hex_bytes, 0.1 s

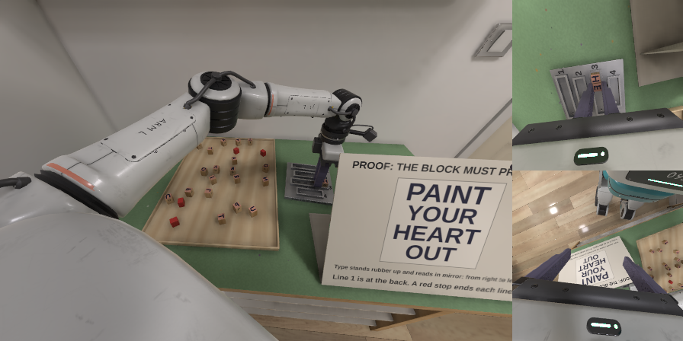R 273 88 62, 0 100 0, -83 0 56, 128. L 209 425 413, 1 100 0, -19 1 -98, 19. Base. Head 34 43. Camera 465, 0 68 74, 100 0 0

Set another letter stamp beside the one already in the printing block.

8008008008008008000007FF7FB807800800800FFF800800800800800
